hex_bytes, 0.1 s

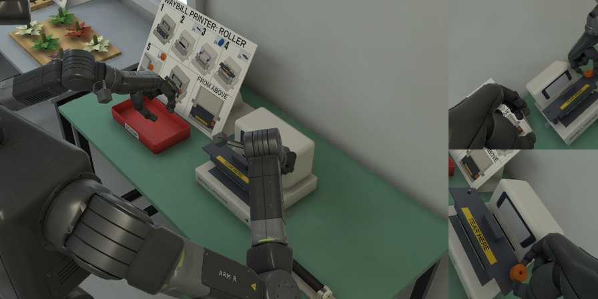R 100 928 933, 1 100 -1, 37 1 93, 11, tips 15 29 124, 15 67 125, 6 43 70, -10 40 62, -21 39 56. L -154 810 1049, 35 94 6, -84 34 -42, 28, tips 15 -25 124, 23 -68 125, 7 -68 125, -10 -40 66, -21 -39 60. Base. Camera 1052, 0 66 75, 100 1 0

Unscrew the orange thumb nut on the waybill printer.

7FE7F68018087F656AFFF8008008008037F67F48018017E98027FC7DE7FA8007EC800800800800800800B56800800800800800800800800800800800800800800800800800800
